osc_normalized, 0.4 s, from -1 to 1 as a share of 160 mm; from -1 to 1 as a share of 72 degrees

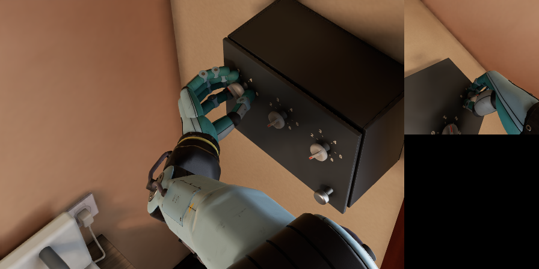R 679 -549 1232, -36 -93 -1, 90 -35 -25, 12, tips 17 33 123, 22 60 126, 4 61 126, -12 55 122, -28 56 109. Camera 395 62 2014, 31 -52 -80, -90 -43 -6

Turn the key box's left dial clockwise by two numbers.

[0.001, -0.001, 0.001, -0.092, -0.248, 0.001, 1.00, -0.009, -0.006, 0.000, 0.000, 0.000, 0.000, 0.000, 0.000, 0.000, 0.000, 0.000, 0.000, 0.000, 0.000, 0.000]
